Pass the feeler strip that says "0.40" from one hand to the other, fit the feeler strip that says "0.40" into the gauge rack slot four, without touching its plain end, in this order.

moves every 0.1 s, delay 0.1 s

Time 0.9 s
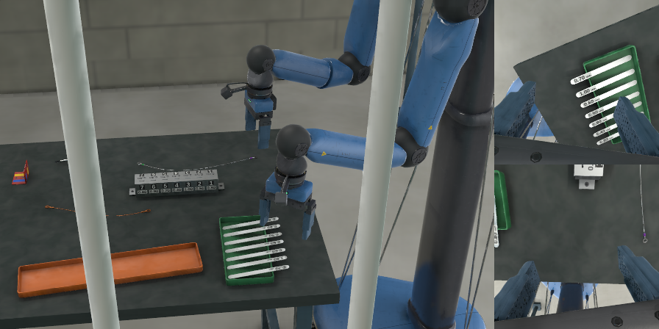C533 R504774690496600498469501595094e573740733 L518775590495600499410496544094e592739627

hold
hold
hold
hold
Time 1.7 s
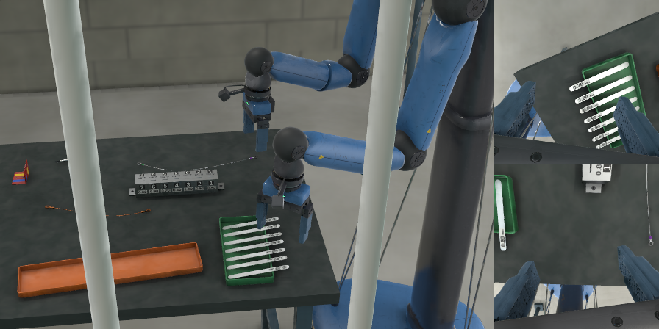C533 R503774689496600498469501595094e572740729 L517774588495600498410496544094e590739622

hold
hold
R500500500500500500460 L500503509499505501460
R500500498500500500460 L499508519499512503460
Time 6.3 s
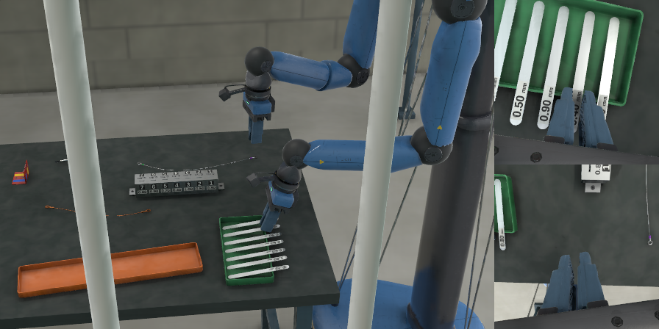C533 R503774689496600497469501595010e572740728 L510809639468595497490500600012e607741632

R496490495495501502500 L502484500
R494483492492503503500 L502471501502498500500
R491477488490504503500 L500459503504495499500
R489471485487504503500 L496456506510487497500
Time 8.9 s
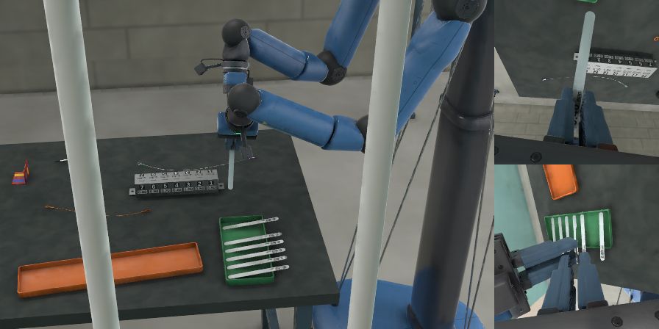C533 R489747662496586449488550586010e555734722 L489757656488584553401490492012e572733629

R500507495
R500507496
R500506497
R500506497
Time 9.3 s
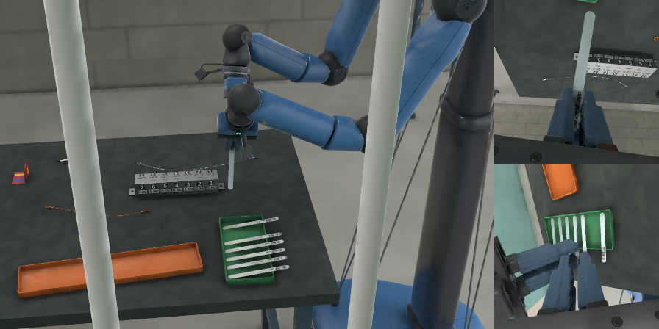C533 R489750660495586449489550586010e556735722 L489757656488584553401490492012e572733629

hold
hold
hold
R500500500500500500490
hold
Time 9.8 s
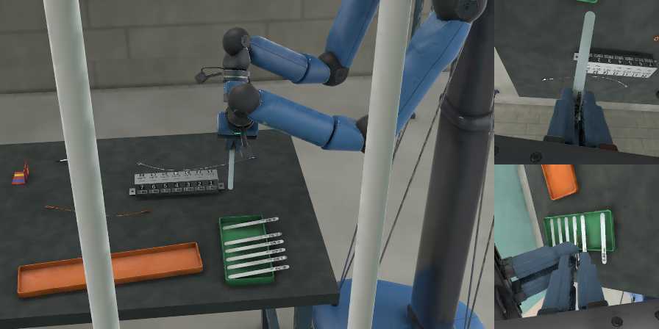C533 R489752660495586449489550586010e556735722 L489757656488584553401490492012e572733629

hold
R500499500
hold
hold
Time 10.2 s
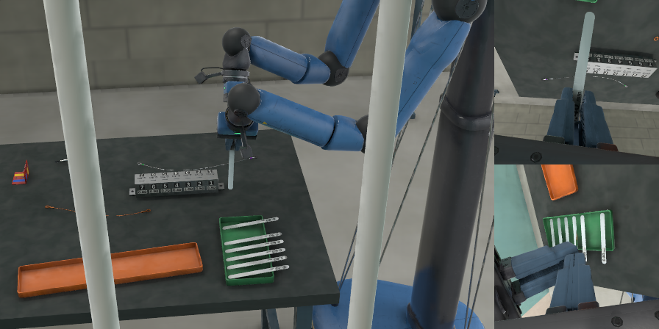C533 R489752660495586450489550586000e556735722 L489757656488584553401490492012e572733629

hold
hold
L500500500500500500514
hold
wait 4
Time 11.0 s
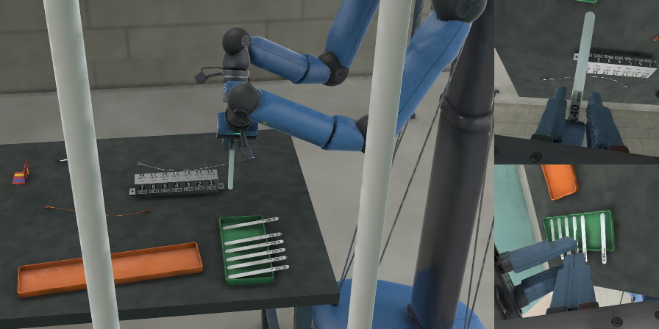C533 R489752659495586450489550586000e556735722 L488757656488584553401490492026e571733629

L501495497
L502487492
R495501503502500500500 L503478484499498502500
R487502510505500500500 L504472476496496506500
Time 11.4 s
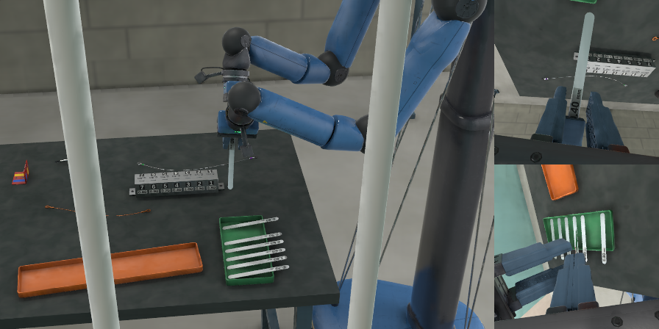C533 R489752660495586449489550586000e556735722 L489755655488584553401490492026e571733629

R476504518510500499500 L504477471492494508500
R465506525514500498500 L503488471488494508500
R458507529516500498500 L503496473486494507500
R456508532517500499500 L502498474485494505500
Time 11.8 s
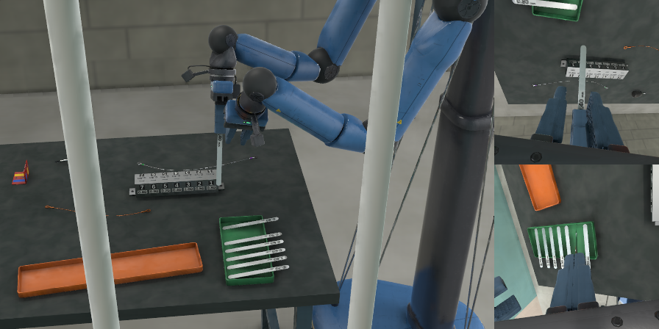C533 R478754667497592462489538592000e547731719 L491745642474587541403478486026e574734627

R455508533517500499500 L503498474484494504500
R455507533517500499500 L504498474484494504500
R460509529516500499500 L504498475485494504500
R468516524513500500500 L504498476486494505500
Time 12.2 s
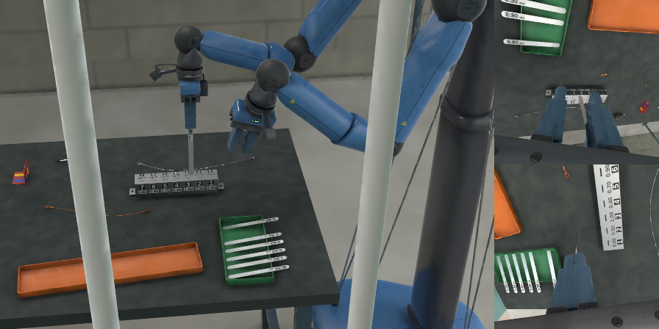C533 R458757681499599486490514599000e531720716 L492744631465592517407468484026e578735628

R479520516509500500500 L503498480489495505500
R491521506 L502497486492496504500
R498516501 L502498492495498502500
L501499497497499501500
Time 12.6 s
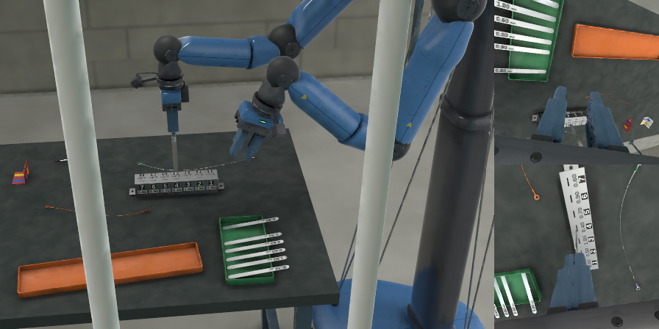C533 R448765688501600500490500599000e523712714 L493743622459591499410459483026e582737629

R501501500500500501500 L500500499
hold
hold
R500500499
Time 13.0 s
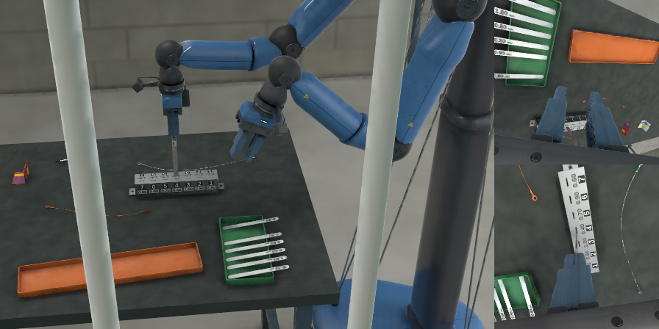C533 R449767688500600500490500599000e524713715 L493743621458591496411458483026e583737629

R500503499500501500500
R500505500
R500505500500501501500
R501505500
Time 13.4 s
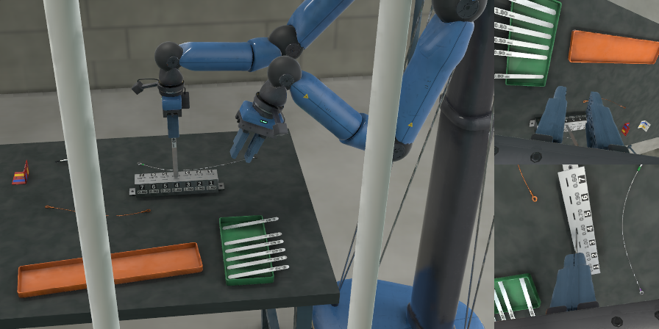C533 R449769688500600500490500600000e524713714 L493743621458591496411458483026e583737629

R501505500500500500500
R500506500
R500505500
R500505500
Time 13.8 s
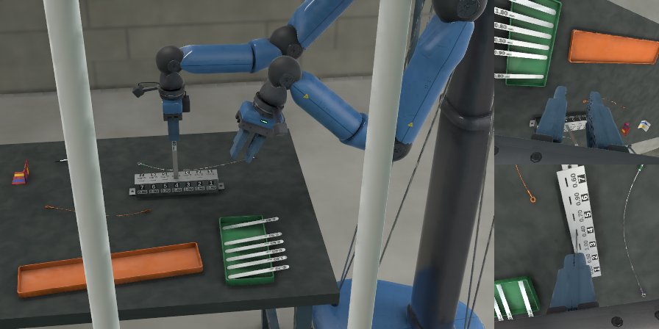C533 R449771688499600500491500600000e524713714 L493743621458591496411458483026e583737629

R500505500
R500505500
R500505500
R500505500
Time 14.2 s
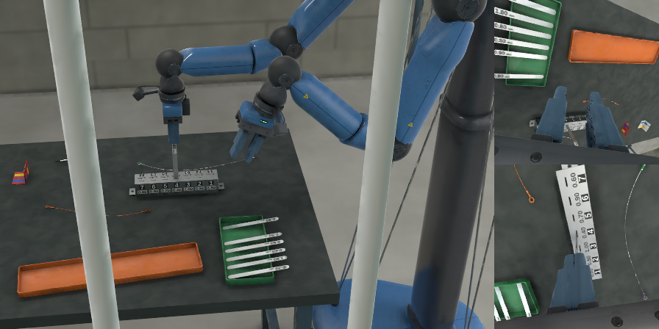C533 R449774688499600500491500600000e524713714 L493743621458591496411458483026e583737629

R500505500
R500505500
R500505500
R500505500
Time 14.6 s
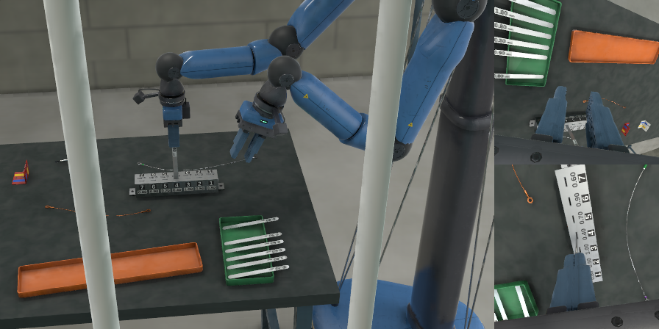C533 R449776688499600500491500600000e524713714 L493743621458591496411458483026e583737629

R501505500
R500505500
R500506500
R500504500
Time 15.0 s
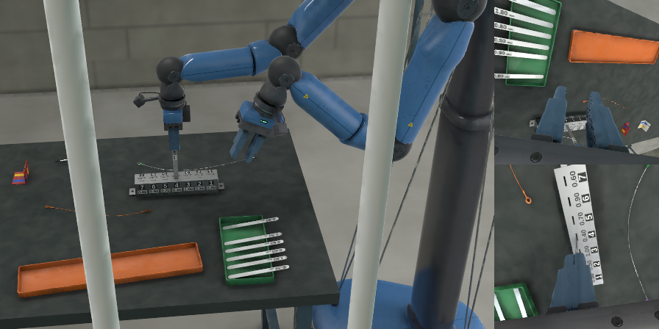C533 R449779688499600500491500600000e524713714 L493743621458591496411458483026e583737629

hold
hold
R500500500500500500526
hold
hold
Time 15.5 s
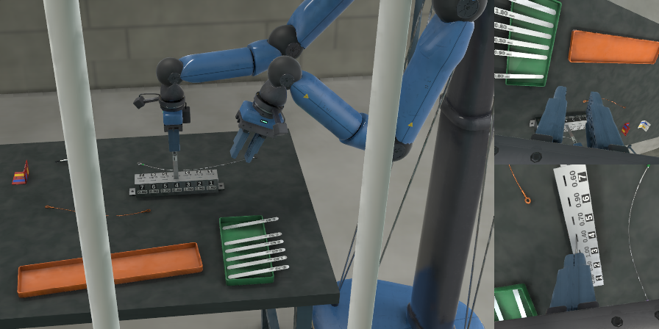C533 R449780688499600500491500600000e524713714 L493743621458591496411458483026e583737629

hold
hold
hold
R501495500
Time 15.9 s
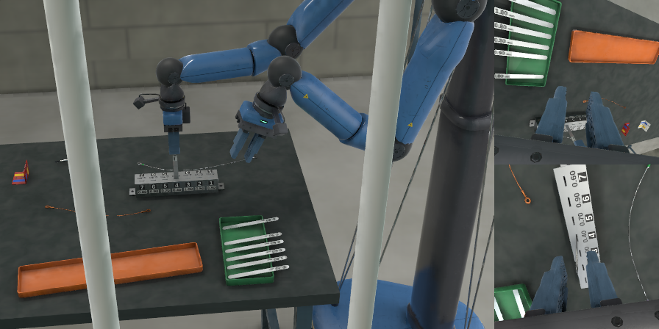C533 R449780688499600500491500600026e524713714 L493743621458591496411458483026e583737629

R501487500
R501478500499500502500
R501470500498500505500
R503470501497500508500
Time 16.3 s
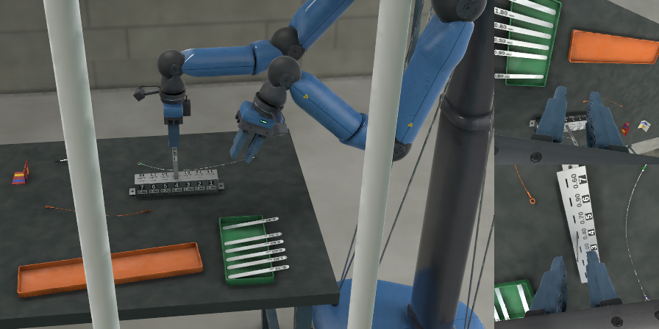C533 R449773688497600499491501600026e525714715 L493743621458591496411458483026e583737629

R505475501496500512500
R505482500495500514500
R505486500495500513500
R504489500496500510500
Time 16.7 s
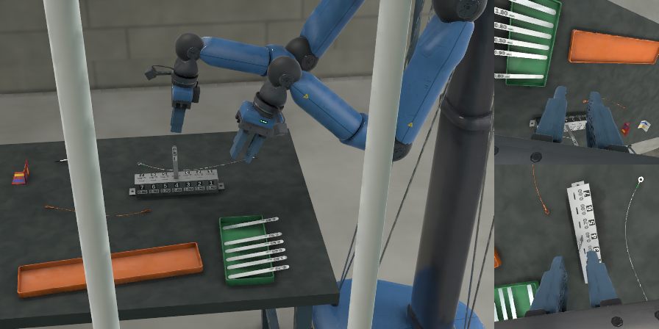C533 R451762688479597492490506599026e535723718 L493743621458591496411458483026e583737629

R502492500498500507500
R501495500499500505500
hold
hold
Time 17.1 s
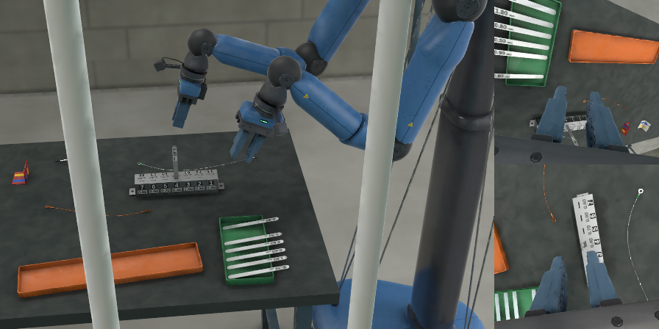C533 R452759688469594489490508599026e541728720 L493743621458591496411458483026e583737629

hold
hold
hold
hold
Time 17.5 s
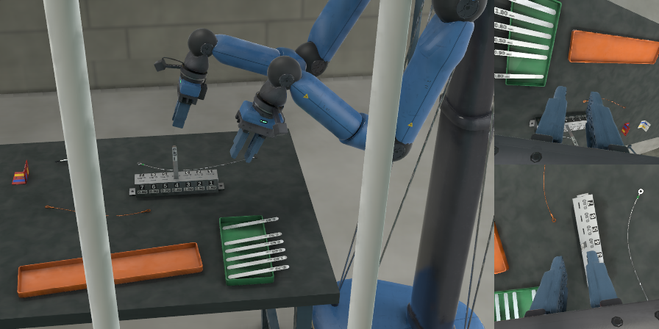C533 R451759688469594489490508599026e541728720 L493743621458591496411458483026e583737629

hold
hold
hold
hold
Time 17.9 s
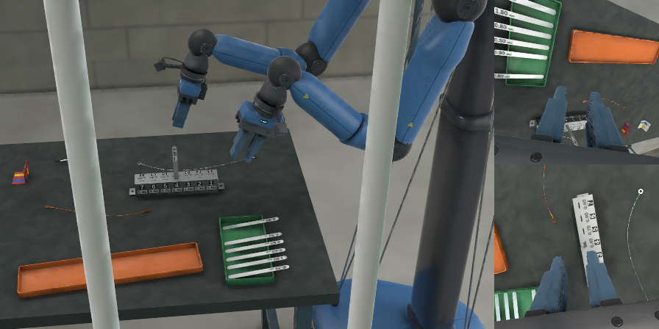C533 R451759688469594489490508599026e541728720 L493743621458591496411458483026e583737629

done
